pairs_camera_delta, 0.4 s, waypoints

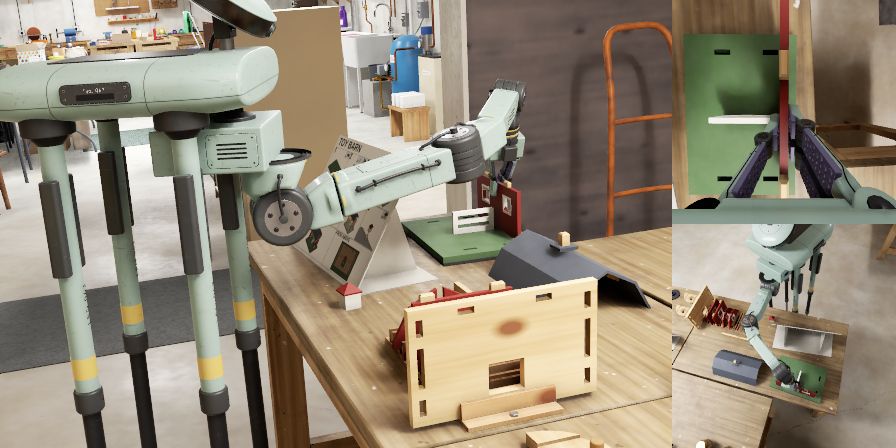R 391 -86 2093, 0 83 55, 97 -12 19, 8. Base. Camera 614, -7 -96 -26

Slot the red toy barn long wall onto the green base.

position x=+0 y=+3 z=+0 grip=-8
